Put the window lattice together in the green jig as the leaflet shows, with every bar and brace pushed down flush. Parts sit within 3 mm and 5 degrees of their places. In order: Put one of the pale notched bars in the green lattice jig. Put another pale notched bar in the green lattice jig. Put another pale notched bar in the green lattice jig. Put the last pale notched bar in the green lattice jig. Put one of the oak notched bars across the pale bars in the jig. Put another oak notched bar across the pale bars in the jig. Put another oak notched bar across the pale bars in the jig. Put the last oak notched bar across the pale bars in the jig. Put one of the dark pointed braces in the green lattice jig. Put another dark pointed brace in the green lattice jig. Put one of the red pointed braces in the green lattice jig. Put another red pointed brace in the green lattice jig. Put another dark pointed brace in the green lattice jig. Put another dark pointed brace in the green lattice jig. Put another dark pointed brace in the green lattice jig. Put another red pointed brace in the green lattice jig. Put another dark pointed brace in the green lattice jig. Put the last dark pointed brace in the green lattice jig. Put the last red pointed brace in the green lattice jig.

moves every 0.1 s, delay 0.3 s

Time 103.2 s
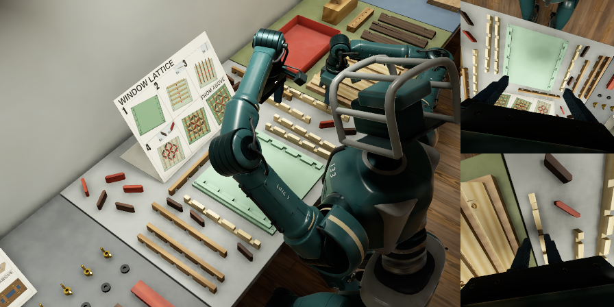C548 R581780567501600499438500421028e655731554 L520718482499600500441500419110e501677411

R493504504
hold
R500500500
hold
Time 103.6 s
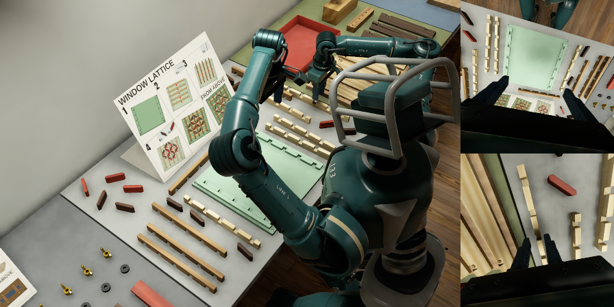C548 R574781572501600501438501421028e647727557 L520718482500600500441500419110e501677411

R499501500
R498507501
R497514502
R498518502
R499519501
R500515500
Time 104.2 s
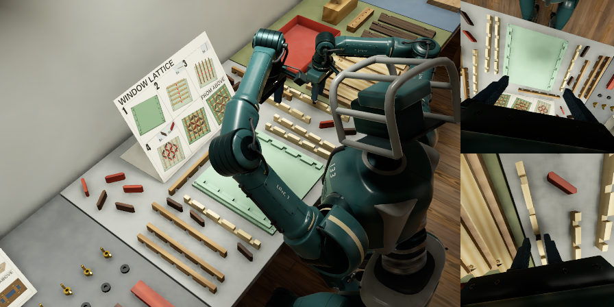C548 R573783572501600501438501421028e647727557 L520718482500600500441500419110e501677411

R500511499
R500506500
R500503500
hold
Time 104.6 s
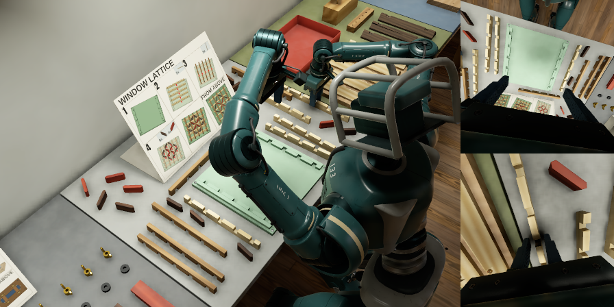C548 R573790572501600501438501421028e646729557 L520718482500600500441500419110e501677411

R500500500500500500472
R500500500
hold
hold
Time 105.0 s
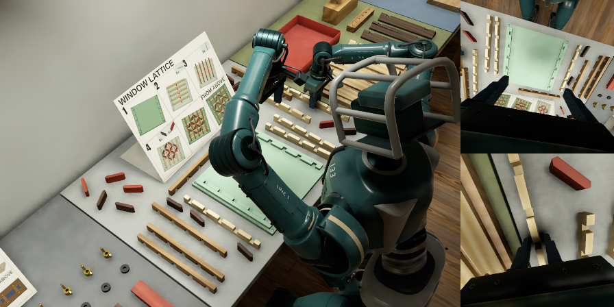C548 R573791572501600501438501421028e646729557 L520718482500600500441500419110e501677411

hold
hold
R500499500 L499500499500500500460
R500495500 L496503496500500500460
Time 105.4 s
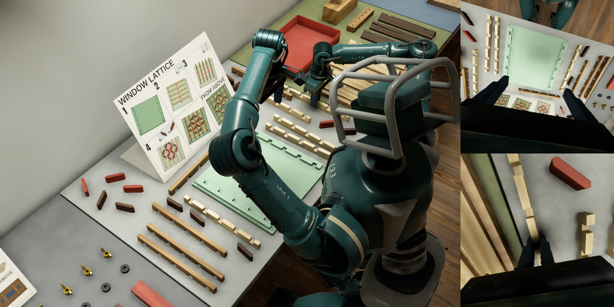C548 R573791572501600501438501421012e646729557 L520718482500600500441500419110e501677411

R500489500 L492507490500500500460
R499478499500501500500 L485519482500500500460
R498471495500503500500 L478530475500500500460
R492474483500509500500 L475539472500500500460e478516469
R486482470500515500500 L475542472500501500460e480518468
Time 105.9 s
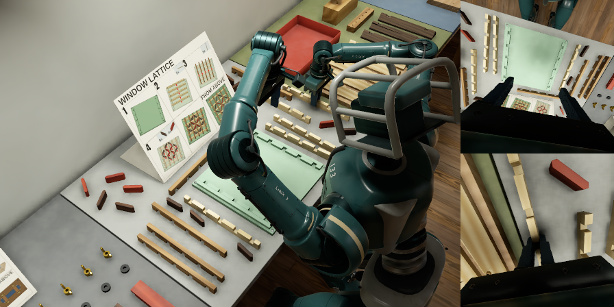C548 R573788572501600501438501421012e646728557 L518720479500600500441500420082e498679406

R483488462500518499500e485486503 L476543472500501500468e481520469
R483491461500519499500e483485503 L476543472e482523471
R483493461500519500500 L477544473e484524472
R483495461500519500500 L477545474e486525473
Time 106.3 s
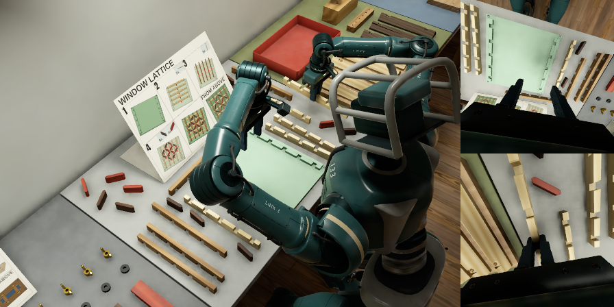C548 R569778564501600501427501432012e643724558 L508737468499600501440500420046e489687393

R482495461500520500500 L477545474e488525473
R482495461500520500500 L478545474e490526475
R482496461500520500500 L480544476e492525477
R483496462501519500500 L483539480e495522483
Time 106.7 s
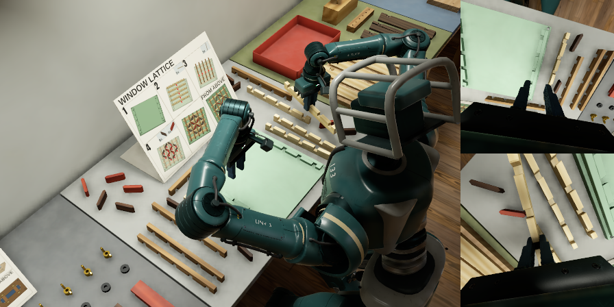C548 R561776547502600502411502454012e634718559 L498755457500600500440500420028e483697381

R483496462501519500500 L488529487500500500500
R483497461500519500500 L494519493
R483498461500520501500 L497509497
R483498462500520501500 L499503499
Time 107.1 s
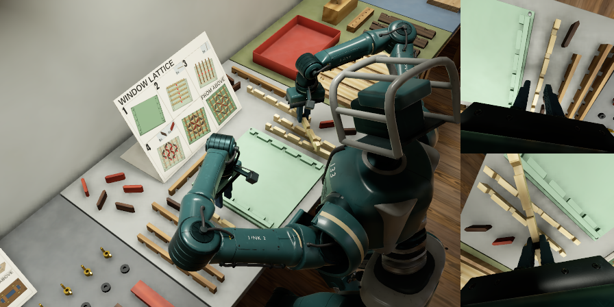C548 R554774531502600503402502481012e620711559 L491773447500600500440500420028e480707373

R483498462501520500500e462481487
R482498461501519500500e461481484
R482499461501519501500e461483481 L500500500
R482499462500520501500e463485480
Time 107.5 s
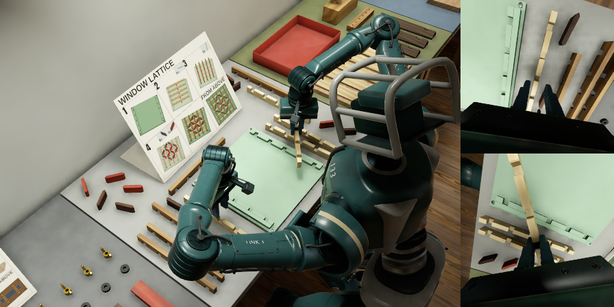C548 R547773515502600503400502509012e605704555 L490776446500600500440500420028e480708373

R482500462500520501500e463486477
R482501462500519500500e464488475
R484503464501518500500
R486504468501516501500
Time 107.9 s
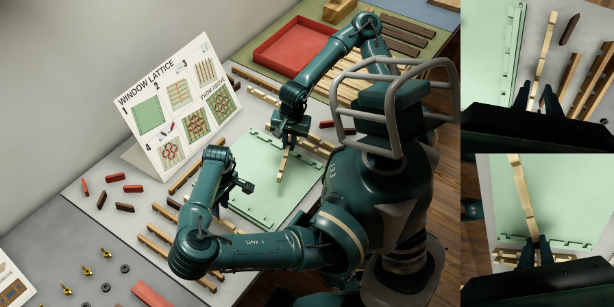C548 R539772499502600503407501536012e589697546 L490776446500600500440500420028e480708373

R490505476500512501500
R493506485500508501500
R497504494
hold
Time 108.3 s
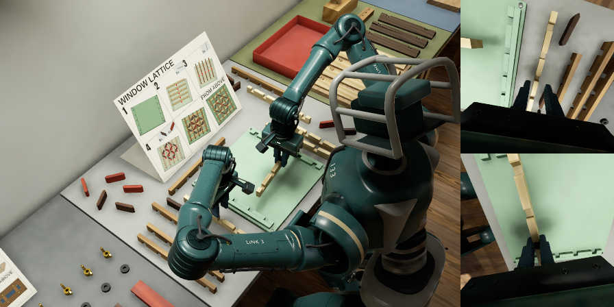C548 R533774484503600504418500557012e577694536 L490776446500600500440500420028e480708373

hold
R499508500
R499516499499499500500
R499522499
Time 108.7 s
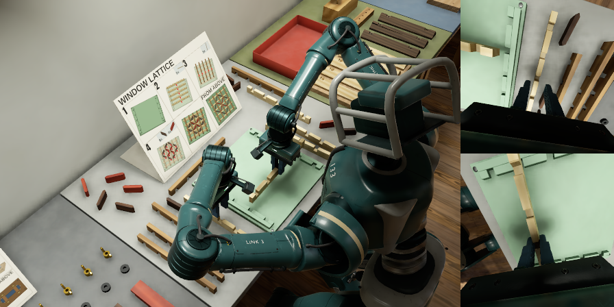C548 R532775481502600504421499561012e575694535 L490776446500600500440500420028e480708373

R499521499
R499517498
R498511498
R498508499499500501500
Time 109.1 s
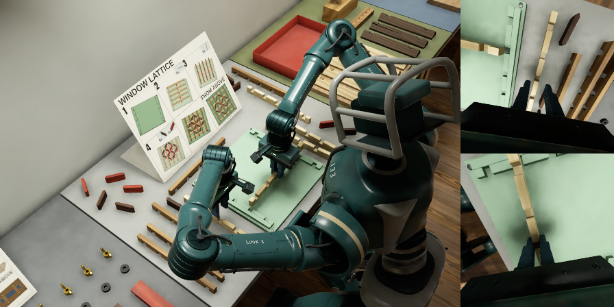C548 R532782481502600503421500561012e572698535 L490776446500600500440500420028e480708373

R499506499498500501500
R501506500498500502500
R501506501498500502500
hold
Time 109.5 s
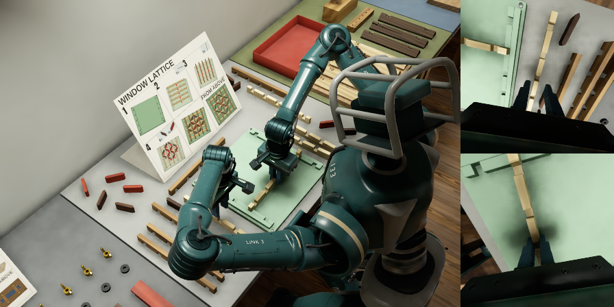C548 R531787480502600502421500561012e570700535 L490776446500600500440500420028e480708373

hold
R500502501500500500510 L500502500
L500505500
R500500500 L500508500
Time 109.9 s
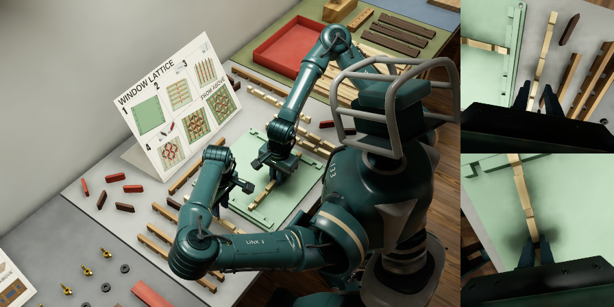C548 R531788480500600500421500561012e571700536 L490776446500600500440500420028e480708373

R500498500 L500510500499501500500
R500494500 L500509500
R500489500 L500507500
R501481502500502500500e510489501 L500503500
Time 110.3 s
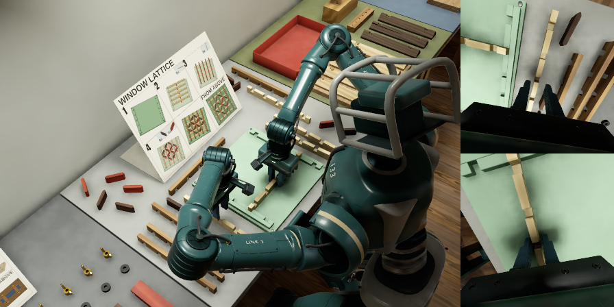C548 R531788481500600500421500561022e571701536 L490779446500600500440500420028e479709373

R503476505500505500506e514486502
R506479510500511500500e518488505
R509487514500516500500e519491508
R510494518500518499500e519494509
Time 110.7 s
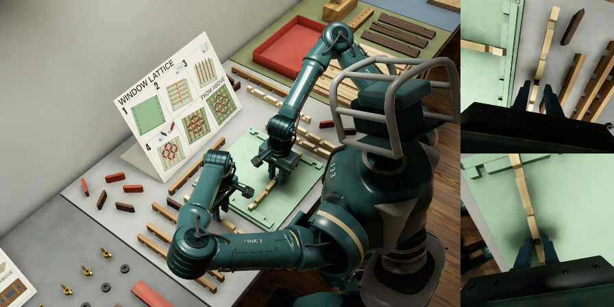C548 R531782481499600500422499562022e575697537 L490781446500600499439499421028e479709374

R510496518500519499500
R510497518500519500500
R509497518500518500500
R510498518500518500500
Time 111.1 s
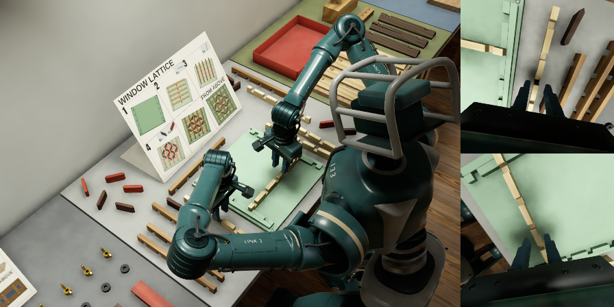C548 R535777487500600500438500578028e583694540 L490781446500600499439499421028e479709374

R510498518500519500500
R510499518501519500500
R510499518501519499500
R510500518500519499500
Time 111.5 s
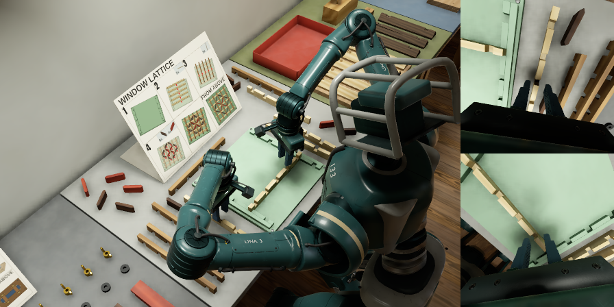C548 R539776495499600500461500592028e591693544 L490781446500600499439499421028e479709374

R510500517500518500500e519497504
R510501517500518500500
R510501517500519500500
R510501518500519500500
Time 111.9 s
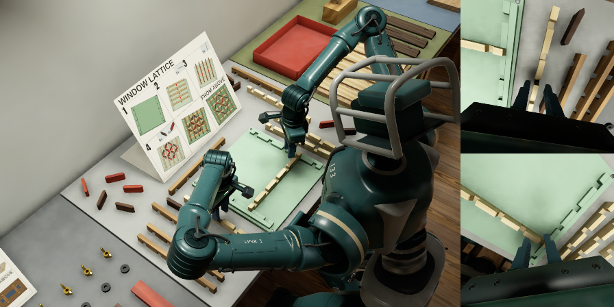C548 R543776503500600500487500599028e599692547 L490781446500600499439499421028e479710374

R510501518500518500500
R509502518501518499500e517506508
R509503518501519499500e517512511
R510503518500519500500e519517512
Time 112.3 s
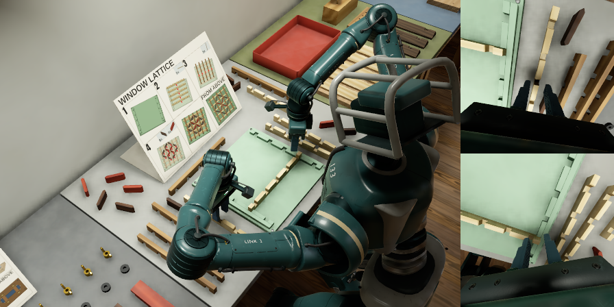C548 R547776510500600500514500599028e607693549 L490781446500600499439499421028e479710374

R510504518500518500500e520519512
R509505517500517500500e517520511
R508506515501516500500e514519509
R506507511501512500500e510513506
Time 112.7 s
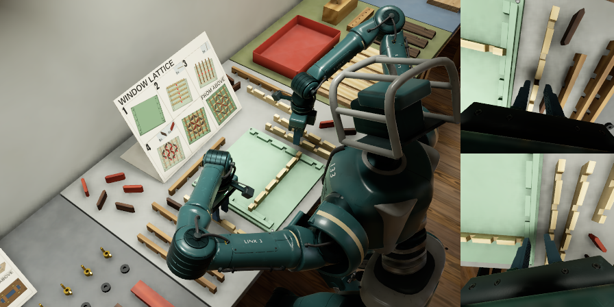C548 R551777518500600500540500592028e615699554 L490781446500600499439499421028e479710374

R504507506500507500500
R502504503
hold
hold
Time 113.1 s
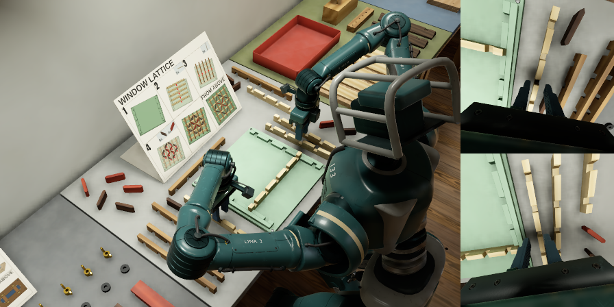C548 R554780523500600500558500582028e619705557 L490781446500600499439499421028e479710374

hold
R500507500
R500515500
R500520499e493510504
R500518500e495516506
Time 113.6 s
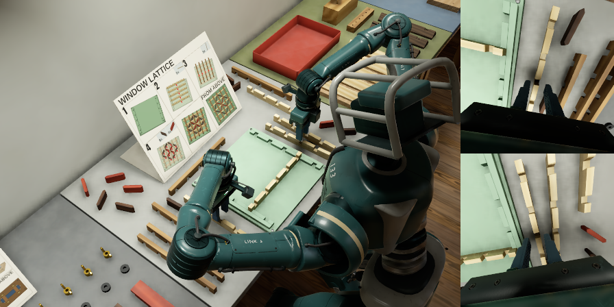C548 R555781524500600500559500581028e619706557 L490781446500600499439499421028e479710374

R500515500e496514505
R500511500e498508503
R500506500
R500503500
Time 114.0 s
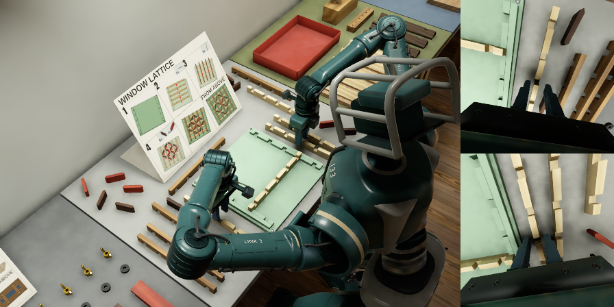C548 R555788524500600500558500581028e617711559 L490781446500600499439499421028e479709374

hold
hold
R500499500500500500472
hold
